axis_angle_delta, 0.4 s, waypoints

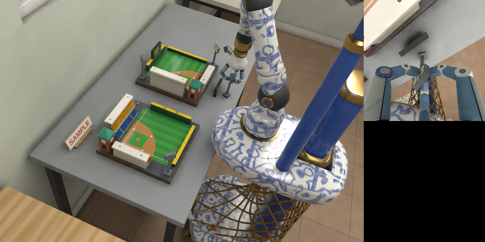R 242 -267 923, 0 0 -100, -91 -42 0, 17, tips 0 -19 133, 15 8 133, -11 7 133. Base. Camera 129 961 1934, 17 -65 -74, -92 -37 12

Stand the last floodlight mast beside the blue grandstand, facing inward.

position: 0.0 0.0 0.0; gripper: 0.0; thumb: 0.0 0.7 -0.3; index: -0.8 -0.5 -0.4; middle: 0.5 -0.3 -0.4
base: 0.0 0.0 0.0
